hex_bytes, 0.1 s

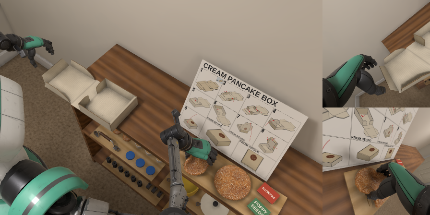R 141 1148 569, 1 100 0, 100 -1 4, 66, tips 15 6 127, 21 85 126, 4 90 126, -12 88 121, -27 89 109. L -504 1049 979, 5 100 6, -63 8 -77, 74, tips 15 -2 125, 21 -91 125, 4 -91 125, -13 -92 122, -28 -94 108. Base. Camera 1948, 0 82 57, 100 0 0

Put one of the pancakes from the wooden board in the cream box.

8008007F18008008006F88058157FA7FF7E47F58017E67F38007E88007FF7E77FF8008008008008008003A4800800800800800800800800800800800800800800800800800800
